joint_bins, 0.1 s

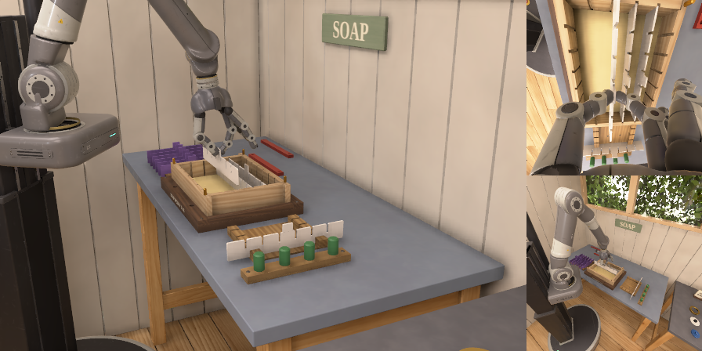R joints -14 14 18 131 -18 34 -5, 421 220 162, 10 6 -99, 80 58 12, 0, tips 0 -12 175, 30 107 171, 0 9 178, -30 95 176. Torso joints 799. Base. Camera 886 -1234 575, -21 93 -31, 98 22 -2

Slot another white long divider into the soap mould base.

128 128 128 128 128 128 128 1 128 128 128 128 128 128 128 128 128 128 128 128 128 128 128 128
